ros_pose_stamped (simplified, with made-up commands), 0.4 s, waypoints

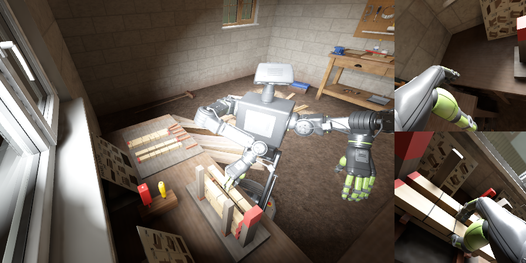R 475 17 179, 20 -15 -97, 87 -42 25, 33, tips 14 24 124, 23 71 126, 6 73 126, -10 43 56, -22 41 51. L 386 383 360, 0 0 -100, -97 -26 0, 96, tips 15 12 123, 21 -106 124, 4 -106 125, -13 -107 122, -28 -104 102. Base. Camera 996 199 896, -66 -46 -59, -55 83 -3
right_pose: {position: {x: 0.4752, y: 0.0174, z: 0.1794}, orientation: {x: 0.841, y: 0.526, z: 0.047, w: 0.117}}
right_gripper: {position: 0.0333}
right_thumb: {thumb_x: 0.0143, thumb_y: 0.0238, thumb_z: 0.1240}
right_index: {index_x: 0.0233, index_y: 0.0709, index_z: 0.1255}
right_middle: {middle_x: 0.0057, middle_y: 0.0733, middle_z: 0.1262}
right_ring: {ring_x: -0.0098, ring_y: 0.0428, ring_z: 0.0560}
right_little: {little_x: -0.0217, little_y: 0.0415, little_z: 0.0511}
left_pose: {position: {x: 0.3862, y: 0.3833, z: 0.3604}, orientation: {x: 0.793, y: -0.610, z: -0.002, w: 0.001}}
left_gripper: {position: 0.0960}
left_thumb: {thumb_x: 0.0150, thumb_y: 0.0120, thumb_z: 0.1231}
left_index: {index_x: 0.0211, index_y: -0.1056, index_z: 0.1242}
left_middle: {middle_x: 0.0040, middle_y: -0.1062, middle_z: 0.1253}
left_ring: {ring_x: -0.0125, ring_y: -0.1069, ring_z: 0.1215}
left_little: {little_x: -0.0281, little_y: -0.1044, little_z: 0.1022}
base: {forward: 0.0000, left: 0.0000, turn_left: 0.000}

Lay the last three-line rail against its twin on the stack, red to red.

right_pose: {position: {x: 0.4737, y: 0.0188, z: 0.1907}, orientation: {x: 0.816, y: 0.514, z: 0.122, w: 0.234}}
right_gripper: {position: 0.0409}
right_thumb: {thumb_x: 0.0148, thumb_y: 0.0179, thumb_z: 0.1240}
right_index: {index_x: 0.0233, index_y: 0.0751, index_z: 0.1255}
right_middle: {middle_x: 0.0066, middle_y: 0.0748, middle_z: 0.1254}
right_ring: {ring_x: -0.0098, ring_y: 0.0404, ring_z: 0.0636}
right_little: {little_x: -0.0213, little_y: 0.0398, little_z: 0.0569}
left_pose: {position: {x: 0.3858, y: 0.3835, z: 0.3605}, orientation: {x: 0.793, y: -0.610, z: -0.003, w: 0.001}}
base: {forward: 0.0001, left: 0.0002, turn_left: 0.000}
